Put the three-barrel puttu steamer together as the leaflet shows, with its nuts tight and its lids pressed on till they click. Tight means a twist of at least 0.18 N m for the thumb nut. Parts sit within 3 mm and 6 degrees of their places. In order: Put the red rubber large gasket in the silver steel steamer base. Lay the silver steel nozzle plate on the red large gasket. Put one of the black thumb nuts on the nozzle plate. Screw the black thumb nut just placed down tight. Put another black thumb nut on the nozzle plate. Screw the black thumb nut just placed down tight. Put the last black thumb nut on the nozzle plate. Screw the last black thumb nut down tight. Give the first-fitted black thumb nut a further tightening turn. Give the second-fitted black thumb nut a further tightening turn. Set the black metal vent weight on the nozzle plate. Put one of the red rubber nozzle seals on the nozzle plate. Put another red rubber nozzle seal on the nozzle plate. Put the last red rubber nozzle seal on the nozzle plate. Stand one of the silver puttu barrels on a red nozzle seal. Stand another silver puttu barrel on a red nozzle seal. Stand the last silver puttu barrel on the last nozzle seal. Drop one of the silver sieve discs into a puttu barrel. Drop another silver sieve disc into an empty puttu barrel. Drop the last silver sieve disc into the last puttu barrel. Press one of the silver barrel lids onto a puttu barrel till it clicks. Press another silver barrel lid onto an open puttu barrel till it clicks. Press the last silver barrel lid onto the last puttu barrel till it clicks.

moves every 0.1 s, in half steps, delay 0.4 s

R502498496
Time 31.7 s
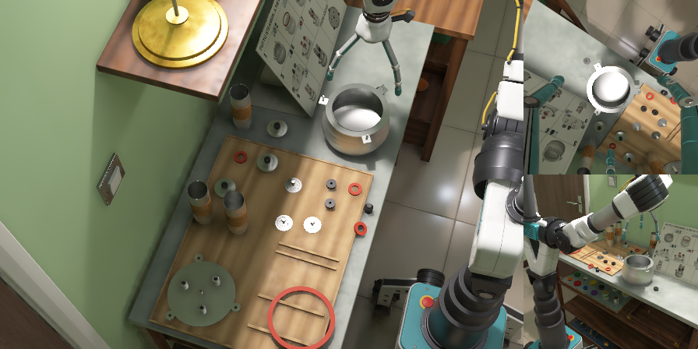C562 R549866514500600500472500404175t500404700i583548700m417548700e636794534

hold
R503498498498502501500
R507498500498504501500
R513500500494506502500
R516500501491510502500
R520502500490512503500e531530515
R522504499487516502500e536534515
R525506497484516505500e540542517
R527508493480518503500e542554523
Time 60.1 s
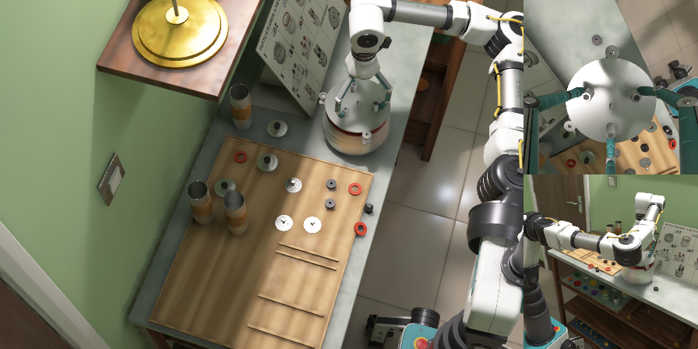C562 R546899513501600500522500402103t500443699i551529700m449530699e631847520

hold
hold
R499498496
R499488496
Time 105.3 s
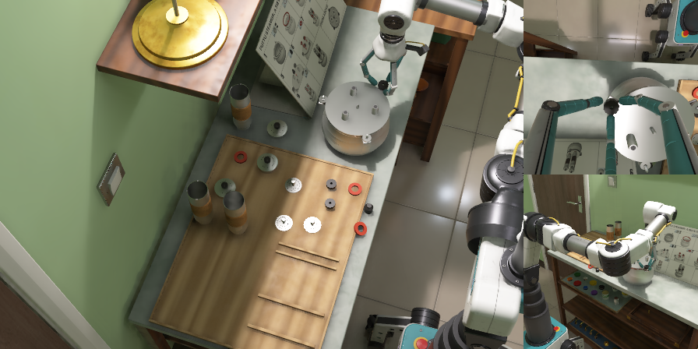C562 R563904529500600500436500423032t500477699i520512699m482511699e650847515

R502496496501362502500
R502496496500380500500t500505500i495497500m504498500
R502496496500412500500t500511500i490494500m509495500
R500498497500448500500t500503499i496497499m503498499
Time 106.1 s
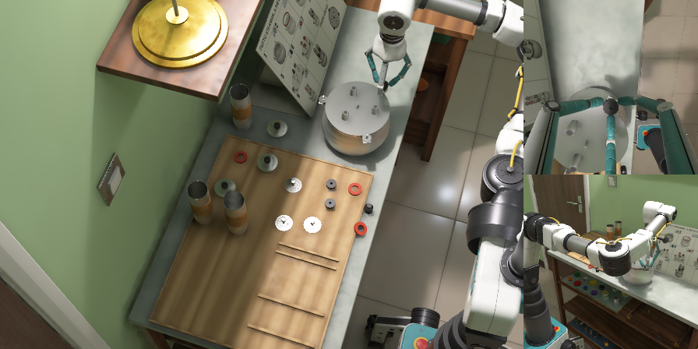C562 R563904529500600499572500430025t500481699i516510700m484510699e650847515

Rt500505499i493493497m507497498
R500496497500506500500i494492497
R500496497500542500500
R500496497500584500500e503506500
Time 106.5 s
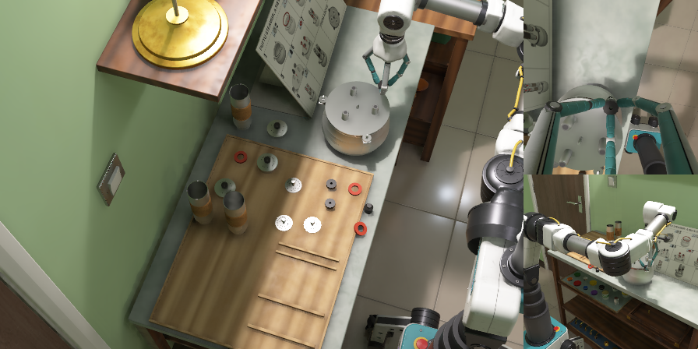C562 R563904529500600500578500438021t500483698i514510699m485508698e650847515

R500496497500618500500
R502496499500632500500i491495497m505495498
R502496499502634499500
R502496499502636499500
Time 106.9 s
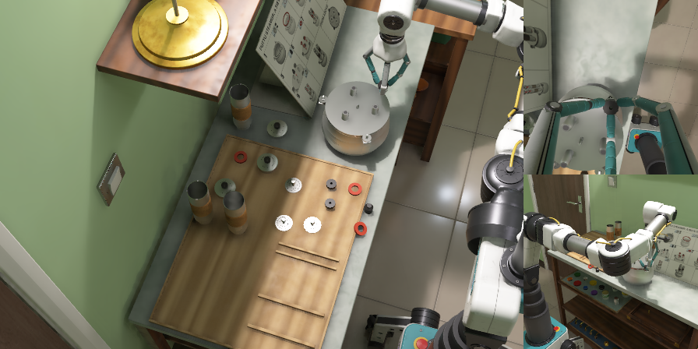C562 R563904529500600499575500434022t500483699i515509699m486509699e650847515

R502498499502636499500
R502498499500636500500
R502496499500636500500t500506498i489494496m506493497e503504500
R502496499500636500500t500505498i491495497m505494498
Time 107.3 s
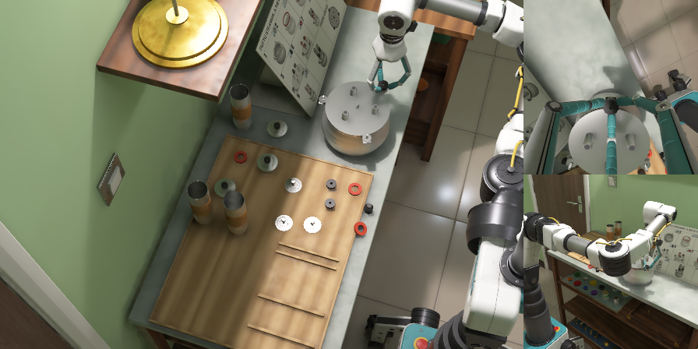C562 R563904529500600499514500401022t500483699i516508699m486510699e650847515

R503496498500636500500
R503498498500628500500
R503496498500592500500t500506499i490495497m505494498
R503496498500550500500t500505499i491495497
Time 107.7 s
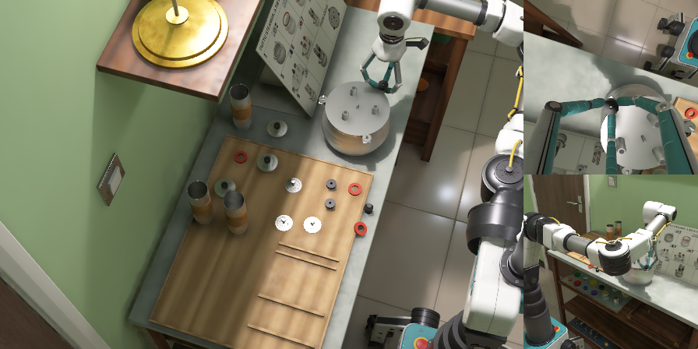C562 R563904529500600500441500419022t500483699i516509699m486509698e650847515

hold
hold
hold
Rt500506498i490494496m507493497
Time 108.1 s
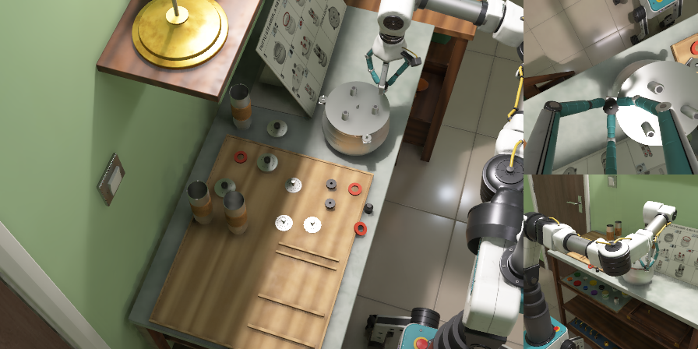C562 R563904529500600500402500478022t500483698i516509699m486509698e650847515

Rt500503499i495497498m503496498
Rt500499500i500500501m500500501
R500494497i501500500m499500500
Rt500498500i501501500m499501500
R500496497t500498500i502501499m498501499
Rt500497500i502501500m497501500
Ri502501500m497501500
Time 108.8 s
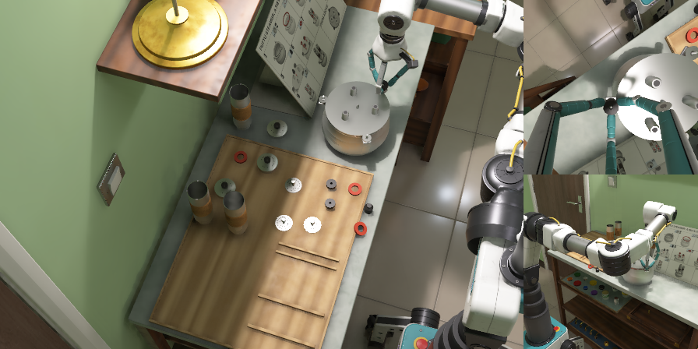C562 R563904529500600500401500486024t500482699i517510700m485510699e650847515

Rt500498500i502501500m497501500
R500494497m498501500
R502482496t500498501m498500501
R501466494500496500500m499500501
R494444485500474500500
R485430469500444500500t500498500i502501500m499501500
